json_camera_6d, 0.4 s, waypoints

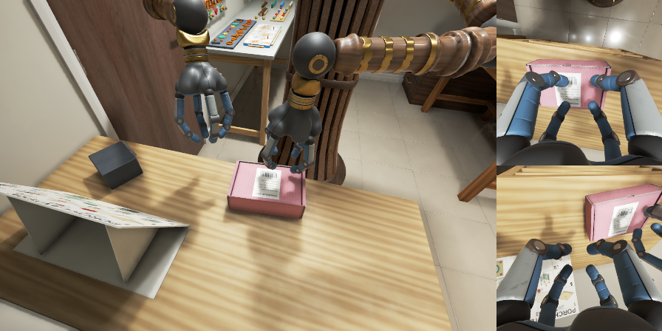R -109 -85 626, 9 93 35, 45 28 -85, 47, tips 0 -33 179, 34 0 179, 0 34 179, -34 0 179. L 102 -20 649, -9 68 73, 80 -38 46, 64, tips 0 43 179, 41 0 178, 0 -41 178, -41 0 178. Base. Camera 1396, 0 -69 -73
{"right": {"position": [-0.109, -0.085, 0.626], "rotation": [0.889, -0.237, 0.392, 0.449, 0.277, -0.850], "gripper": 0.047, "thumb": [0.000, -0.033, 0.179], "index": [0.034, 0.000, 0.179], "middle": [0.000, 0.034, 0.179], "ring": [-0.034, 0.000, 0.179]}, "left": {"position": [0.102, -0.020, 0.649], "rotation": [-0.590, -0.622, 0.515, 0.803, -0.384, 0.457], "gripper": 0.064, "thumb": [0.000, 0.043, 0.179], "index": [0.041, 0.000, 0.178], "middle": [0.000, -0.041, 0.178], "ring": [-0.041, 0.000, 0.178]}, "base": [0.000, 0.000, 0.000]}

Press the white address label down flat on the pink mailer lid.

{"right": {"position": [-0.108, -0.085, 0.626], "rotation": [0.889, -0.237, 0.392, 0.449, 0.278, -0.849], "gripper": 0.048, "thumb": [0.000, -0.034, 0.179], "index": [0.034, 0.000, 0.179], "middle": [0.000, 0.034, 0.179], "ring": [-0.034, 0.000, 0.179]}, "left": {"position": [0.193, -0.050, 0.622], "rotation": [-0.578, -0.686, 0.442, 0.790, -0.335, 0.514], "gripper": 0.070, "thumb": [0.000, 0.044, 0.179], "index": [0.044, 0.000, 0.178], "middle": [0.000, -0.045, 0.179], "ring": [-0.045, 0.000, 0.179]}, "base": [0.000, 0.000, 0.000]}
